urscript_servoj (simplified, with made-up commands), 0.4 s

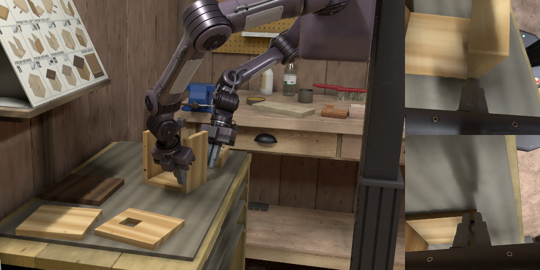R joints 34 38 -74 94 -41 -24 42, 396 -28 62, 13 45 -88, -96 27 0, 6. L joints 74 36 -124 78 -30 21 32, 440 130 60, -13 -48 -87, -97 26 0, 0. Torso joints 920. Base. Camera 19 1569 595, 24 -94 -26, -97 -25 2
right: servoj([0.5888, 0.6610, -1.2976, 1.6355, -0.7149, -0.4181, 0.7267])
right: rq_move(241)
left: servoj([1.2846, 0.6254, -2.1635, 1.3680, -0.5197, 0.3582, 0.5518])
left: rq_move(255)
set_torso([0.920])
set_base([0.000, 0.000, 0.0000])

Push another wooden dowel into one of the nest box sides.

right: servoj([0.5961, 0.6260, -1.2977, 1.6119, -0.7171, -0.4259, 0.7291])
right: rq_move(255)
left: servoj([1.2800, 0.6165, -2.1566, 1.3703, -0.5198, 0.3523, 0.5590])
set_base([0.000, 0.000, -0.0005])
